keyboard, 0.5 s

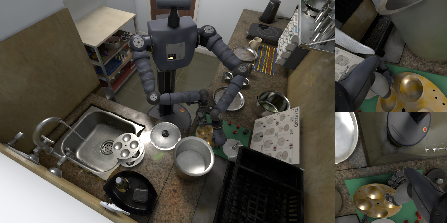R 250 985 602, 26 57 -78, -19 82 54, 24, tips 15 27 124, 21 66 125, 4 66 125, -12 67 122, -27 69 109. L 312 994 451, 0 100 0, -34 0 94, 0, tips 21 -44 80, 17 -52 126, 6 -44 75, -10 -40 66, -22 -39 60. Base. Camera 1028, 1 81 59, 100 -1 0

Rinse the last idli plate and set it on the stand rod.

R> d2 s6 L> index 1 3 -1
